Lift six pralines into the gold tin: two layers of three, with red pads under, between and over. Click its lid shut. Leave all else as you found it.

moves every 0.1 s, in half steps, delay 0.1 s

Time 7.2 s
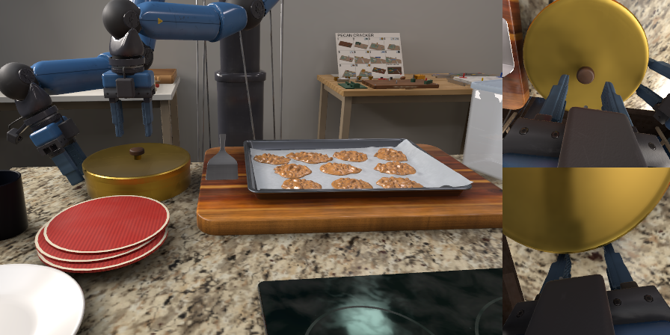C521 R411584463542591502506500400050e426525531 L440560465500600500400500493050e498497520

R534500503 L524514504
R528500503 L525514503
R523500502 L523514502
R521498501 L520512502
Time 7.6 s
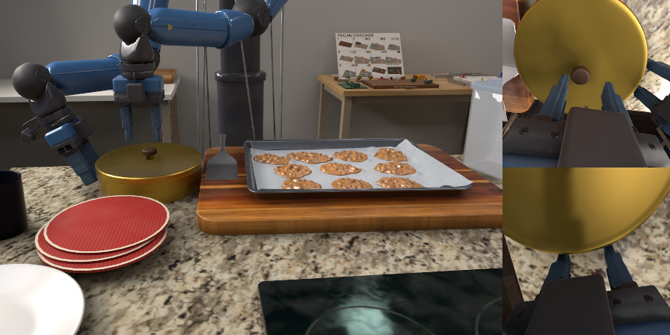C521 R416584464542591502506499400050e428526533 L445563466500600500400500493050e501501522

L514506501
R520500502
hold
hold
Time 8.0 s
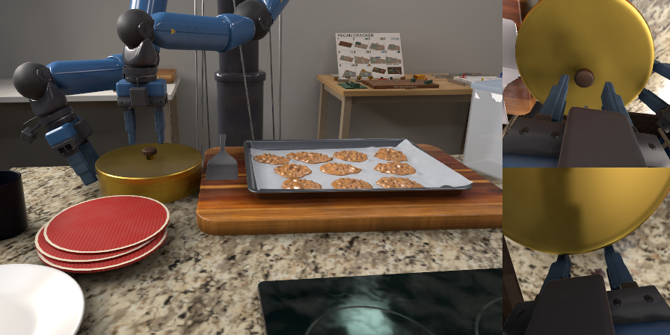C521 R416584463541591502506499400050e429526534 L446564466500600500400500493050e503503523

hold
R521502504
hold
L511496501
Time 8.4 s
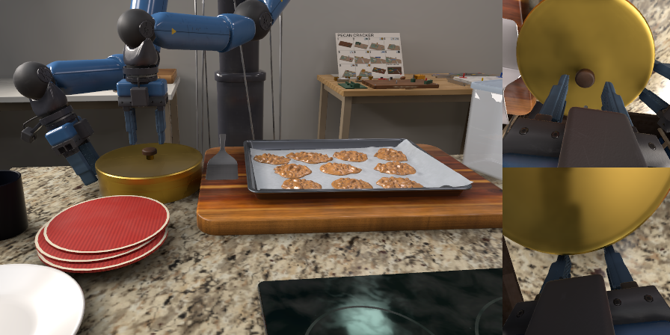C521 R416584463541591502506499400050e429526534 L446564466500600500400500493050e503503523

hold
hold
hold
hold
L507518499500500500492
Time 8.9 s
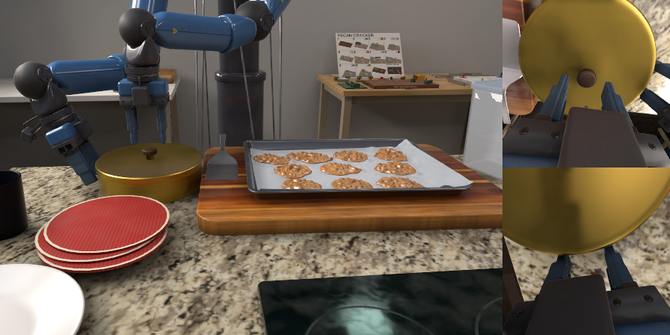C521 R416584463540591502506499400050e429526534 L447564466500600500400500493050e504504523

L509536498
L509538498
L506530498
L506516501
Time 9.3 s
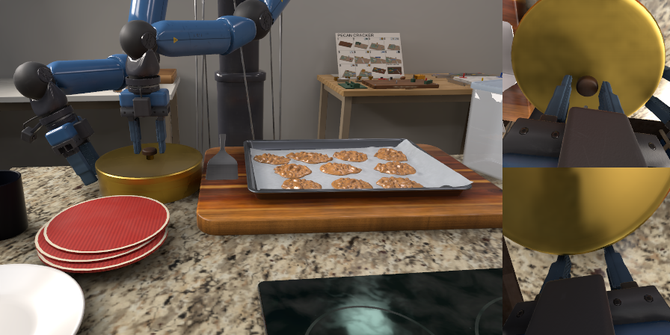C521 R416584463540591502506499400050e429526534 L447571465501600500400501493042e503503522

L507504502
hold
L506498501500500503460
L506498501500500503460
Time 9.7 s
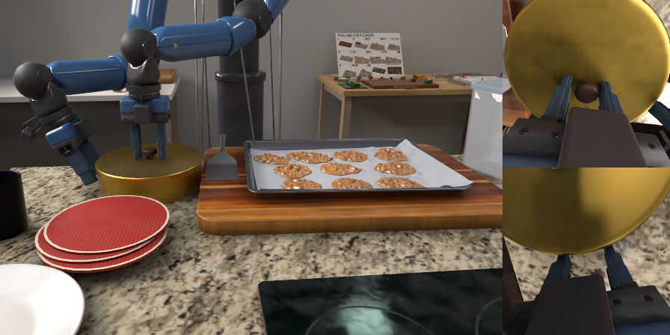C521 R416584463540591502506499400050e429526534 L447573465501600500400501493042e503502522

L507498499500500500460
hold
L506496501500500500466
L508498501
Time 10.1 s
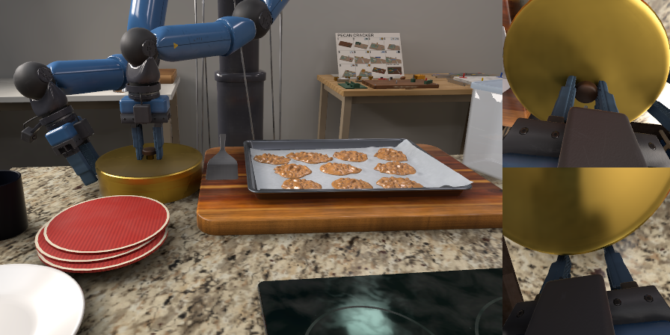C521 R416584463541591502506499400050e429526534 L447573465501600500400501493031e503502522

hold
hold
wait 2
L508492501
L508484501
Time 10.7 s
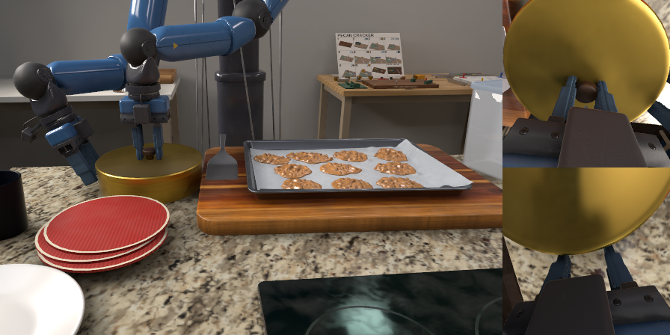C521 R416584463541591502506499400050e429526534 L447573465501600500400501493031e503502522

L508476501
L507476502
L506474501
L506474501
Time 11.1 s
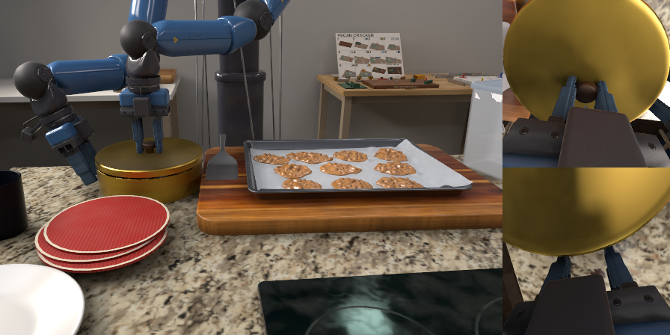C521 R416584463540591502506499400050e429526534 L447568465501600500400501493031e503503522

L506484501
hold
hold
R501496502
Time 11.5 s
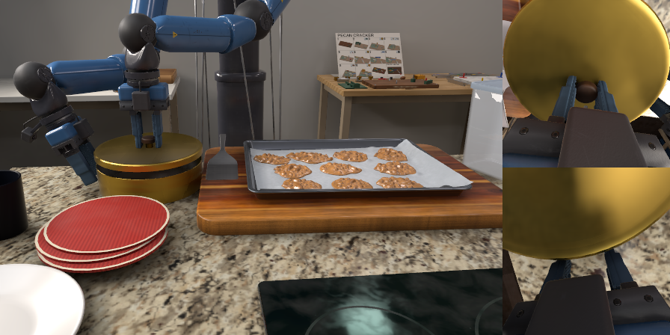C521 R416584463540591502506499400050e429526534 L447566465501600500400501493031e503503522

R482488500 L511494501
R469472497 L535486502
R468456495 L558478505
R482436494493500503500 L576476511
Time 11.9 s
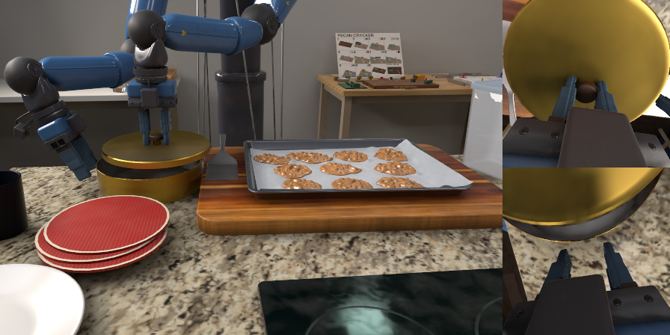C521 R412580463542591502506499400050e427525532 L453564465500600500400500493031e506505523

R502422490485504507477 L590478519
R535432479486516511500 L608484531499498498500
R565452465485528517500 L621492541497496500500
R586478451479538525500 L627500546496496498500
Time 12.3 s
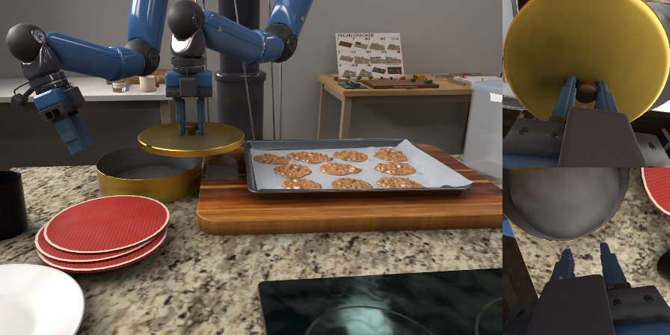C521 R417565458533594488495489401027e431527536 L477560472500600499400499492031e524520535

R596496440468542531500 L627502546494498499500
R596502437462544533500 L625502546493498501500
R593500440461546534500 L620502547492496499500
R591500441461546534500 L620500547493496498500
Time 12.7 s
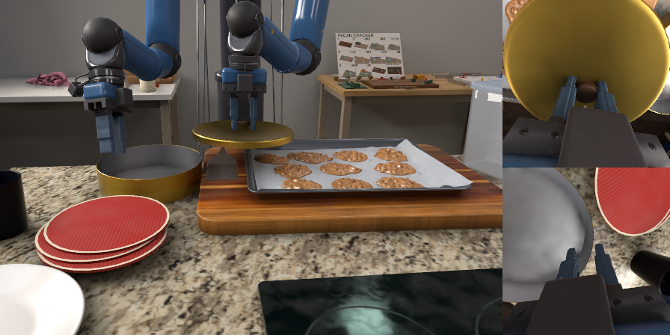C521 R438564444499591459470460413027e442530546 L504560482499600493401498490031e540529552

R591498441461546534500 L623500547493496498500
R591498441461544534500 L623502547496496495500
R588500444462540533500 L626502547
R565516453471530524500 L626502547503498495500
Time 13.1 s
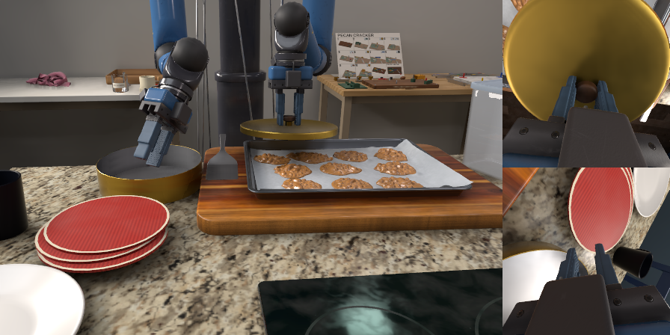C521 R458564432460571442460430442027e450528539 L531560492500599490401499488031e550531570

R534534462480520514500 L624502548503496495500
R504544473492510506500 L622502548502496496500
R489542483 L620502549502496496500
R489526493 L620502549
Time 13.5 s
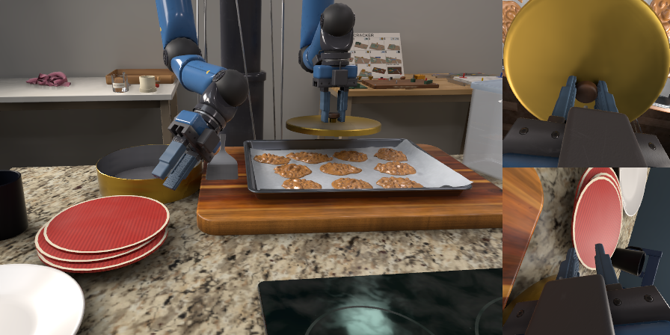C521 R461573425450563440460422452027e456526531 L559561502502600491401501485031e548530582

L624502548501498494500
L626504547501498494500
L624506548502498493500
L624506554
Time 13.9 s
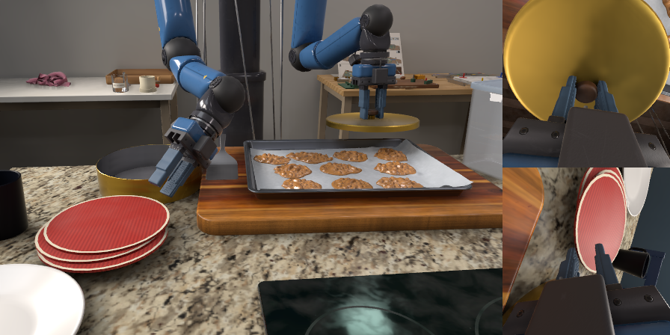C521 R461574425450563440460422452027e456526531 L582561512504600491401502484031e543530582

L617506562505500493500
L607504578505500493500
L594502594505498493500
L577502605506498495500
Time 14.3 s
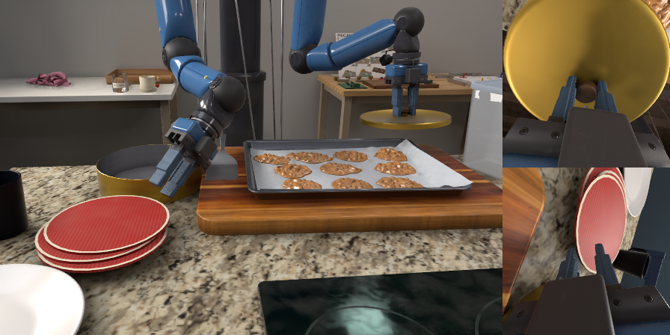C521 R461574425451563440460422451027e456526531 L607563527507600493401506484031e542531576

L563500606506500495500
L546500589505500496500
L532500564506500498500
L516500533
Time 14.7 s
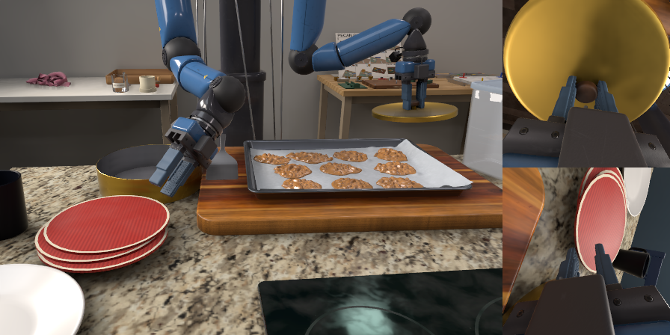C521 R461574425451563440460422452027e456526531 L619563548510599497402509484031e542531572

hold
hold
hold
L501498502
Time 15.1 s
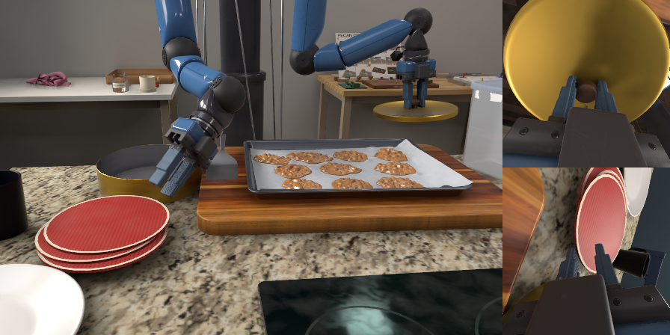C521 R461574425450563440460422451027e456526531 L620563549510599498402509484031e542531572

hold
R497504500497504503500
R492514496494508505500
R488520492494508505500
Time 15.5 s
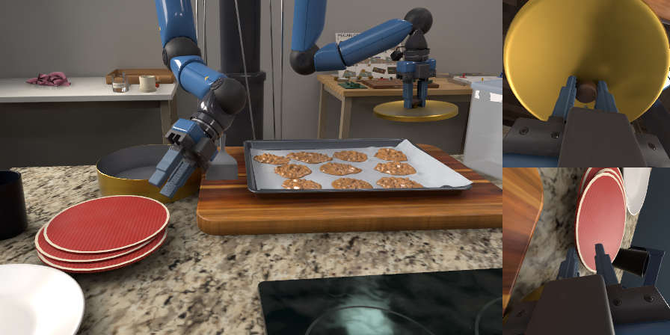C521 R460575425448561440460421454027e456525530 L620563550510599498402509484031e542531572

R487520487
R486518486498502501500
R486514486
R488502489498500501500
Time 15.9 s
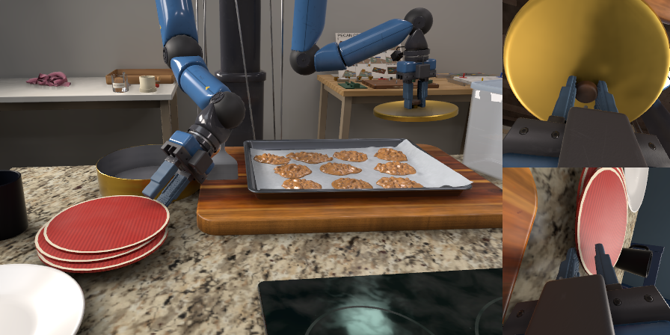C521 R457579422445559441460419457027e457524527 L620563549510599498402509484031e542531571

R493486495495500504500
R497472500491500508500
R500466500488500510500
R499462498484500515500
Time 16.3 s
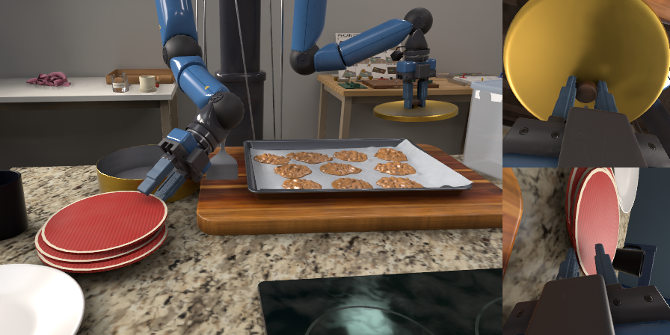C521 R456576421443554438463416461027e457524527 L620563549510599498402509484031e542531571

R496454495478500520500
R496454495478500520500
R499464498483500517500
R498478501489500512500
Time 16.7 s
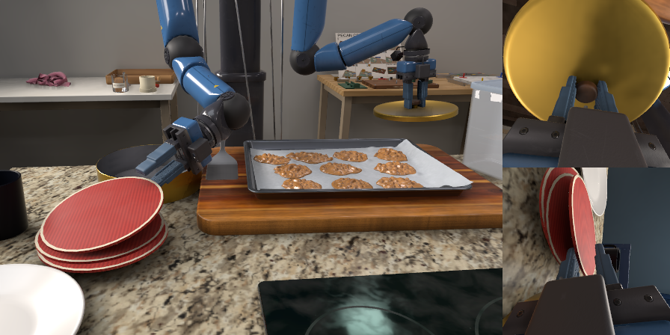C521 R456566420437535431476407474027e458524529 L620563550510599498402509484031e542531572

R498490501
hold
R500500500500500500473
hold
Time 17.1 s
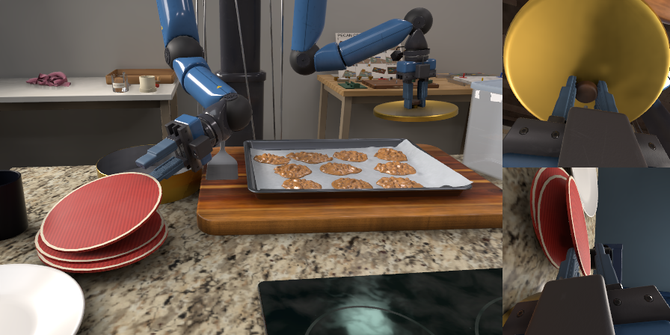C521 R456564420435531430479405477027e458525529 L620563550510599498402509484031e542531572

hold
hold
hold
hold
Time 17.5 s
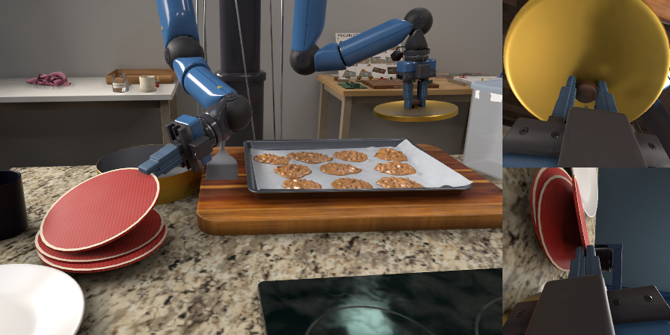C521 R456564420435531430479405477003e458524529 L620563550510599498402509484031e542531571

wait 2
R505476509
R511454520
R512452547
R511460574502500499500
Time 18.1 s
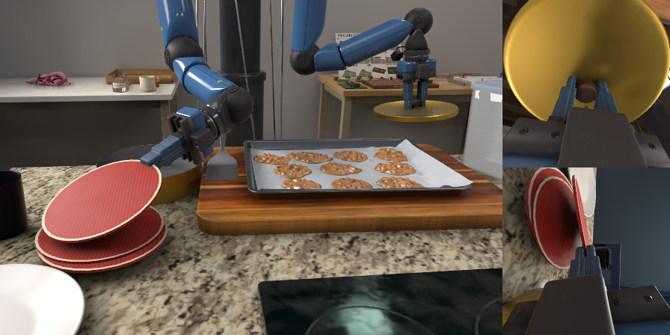C521 R457559422436531430479405477003e457526532 L620563549510599498402509484031e542531571

R505474589
R501486597500502497500
R500492598503502497500
R501494597503502497500
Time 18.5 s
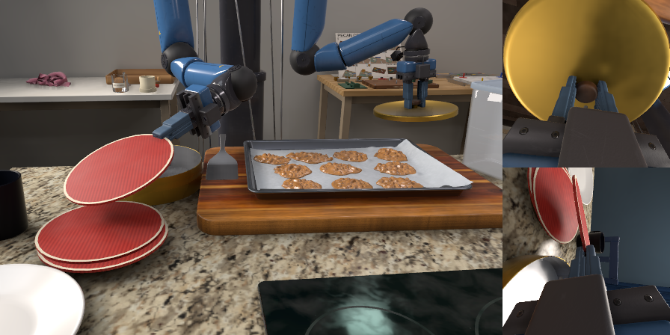C521 R459553440436533430477406476003e451530547 L620563550510599498402509484031e542531572

R503494596503502497500
R501494597503500497500
R501494597503500497500
R500494592503502497500
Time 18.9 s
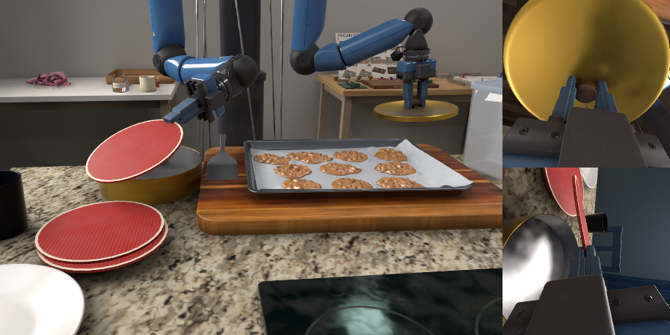C521 R460551464438537431475407473003e439531563 L620563549510599498402509484031e542531571

R501496574
R500496551
R500498526502500499500
hold
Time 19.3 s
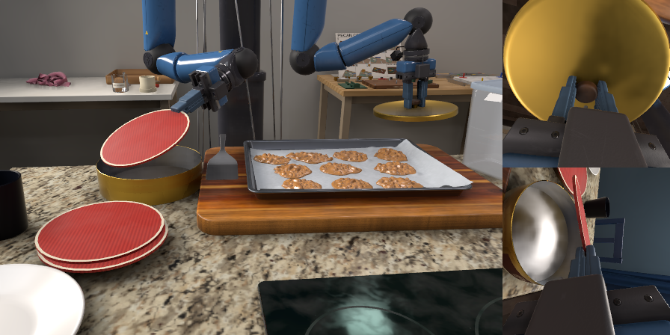C521 R460550479438538432474408472003e432530567 L620563550510599498402509484031e542531572

R500500500
hold
R498504501
R497524500
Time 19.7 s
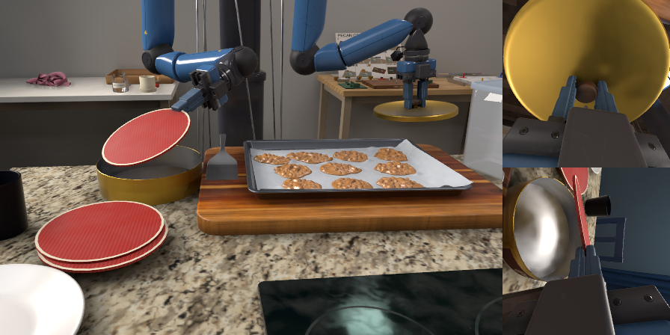C521 R460550479438539432473408471003e432530567 L620563549510599498402509484031e542531571

R497544497502500499500
R496554495
R496554495503500497500
R495544494
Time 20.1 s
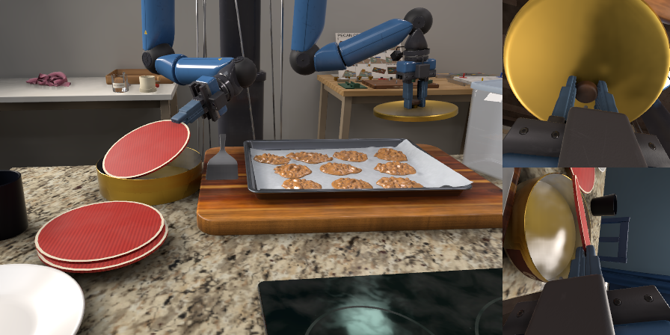C521 R459559479438540433473408471003e433530567 L620563550510599498402509484031e542531572

R495532494503500497540
R496516498502500499540
R497504500502500499540
R498500501502500499540
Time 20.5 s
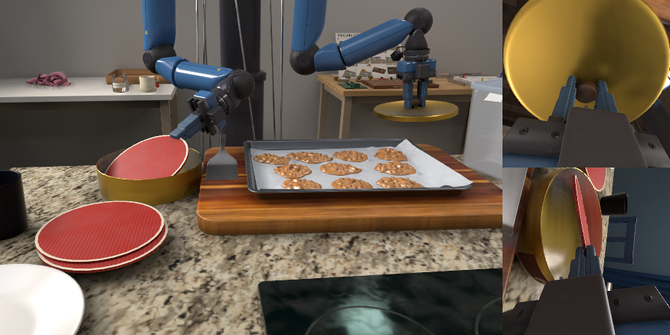C521 R458566477438542433472409469012e433530567 L620563549510599498402509484031e542531571

R500500500500500500532
hold
hold
hold
